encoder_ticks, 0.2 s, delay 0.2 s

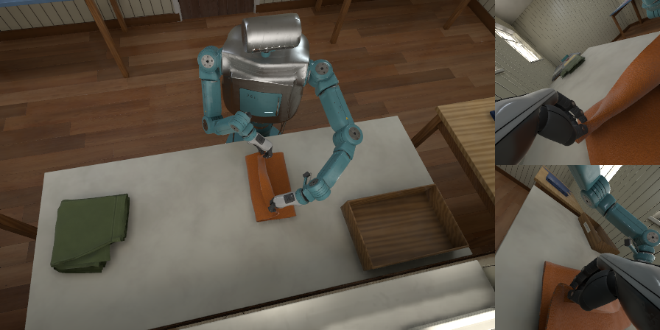R joints 41 -2 -38 121 -142 103 170, 397 55 83, 2 7 -100, 30 95 7, 0, tips 17 42 123, 21 58 125, 5 57 124. L joints 82 34 -66 68 103 -59 -47, 642 144 74, 7 -17 -98, -37 91 -18, 0, tips 18 -42 123, 25 -57 125, 4 -57 124. Torso joints 216. Base. Camera 1031 51 1208, -45 -5 -89, -16 99 3
2520,2022,1621,3427,427,3221,3985,0,17,42,123,21,58,125,5,57,124,2985,2440,1292,2816,3225,1380,1512,0,18,-42,123,25,-57,125,4,-57,124,216,0,0,2048

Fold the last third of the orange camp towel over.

2538,2050,1585,3384,483,3165,3950,0,19,66,111,20,39,117,5,49,120,2935,2439,1326,2771,3276,1384,1400,0,19,-67,110,20,-38,117,5,-49,120,216,0,0,2048
